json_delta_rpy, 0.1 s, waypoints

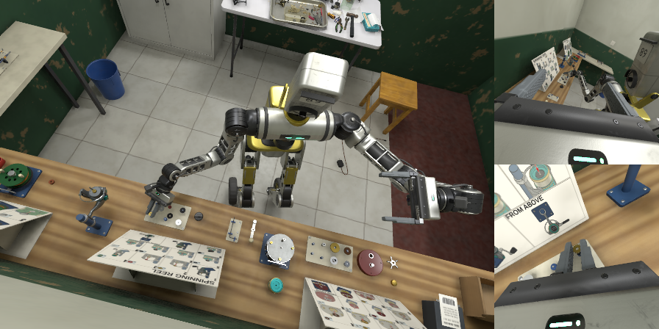R 324 -578 52, 66 -45 -60, -56 -83 0, 15. L 415 166 546, -11 -98 -15, -98 8 19, 110. Base. Camera 625 -291 1161, -44 11 -89, 4 99 11

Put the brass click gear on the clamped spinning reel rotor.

{"right": {"position": {"x": -12.9, "y": -15.6, "z": 23.7}, "rotation": {"roll": -0.1, "pitch": 0.0, "yaw": 0.1}, "grip": 0.11}, "left": {"position": {"x": 0.3, "y": 0.1, "z": 0.1}}, "base": {"forward": -0.6, "left": 0.0, "turn_left": 0.0}}
